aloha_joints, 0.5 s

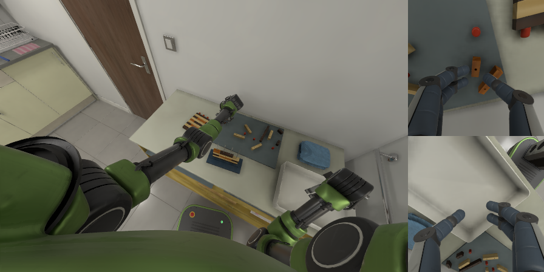R joints 38 -7 140 -12 -95 -166, 330 -447 156, 0 0 -100, -54 84 0, 35, tips 0 -27 146, 12 25 147, -12 25 147. L joints -23 49 39 -38 -68 -97, 755 -7 56, 13 -11 -98, 68 74 1, 22, tips 0 20 146, 12 -19 147, -12 -19 147. Torso joints 678. Base. Camera 103 13 800, 53 12 -84, 21 -98 0
[-0.402, 0.848, 0.679, -0.656, -1.186, -1.699, 0.17, 0.000, 0.020, 0.146, 0.012, -0.019, 0.147, -0.012, -0.019, 0.147, 0.672, -0.124, 2.451, -0.205, -1.650, -2.906, 0.28, 0.000, -0.027, 0.146, 0.012, 0.025, 0.147, -0.012, 0.025, 0.147, 0.678, 0.000, 0.000, 0.000]

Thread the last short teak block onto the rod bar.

[-0.405, 0.884, 0.530, -0.689, -1.099, -1.620, 0.17, 0.000, 0.020, 0.145, 0.012, -0.020, 0.147, -0.012, -0.019, 0.147, 0.672, -0.125, 2.451, -0.205, -1.650, -2.906, 0.28, 0.000, -0.027, 0.146, 0.012, 0.026, 0.147, -0.012, 0.025, 0.146, 0.678, 0.000, 0.000, -0.001]
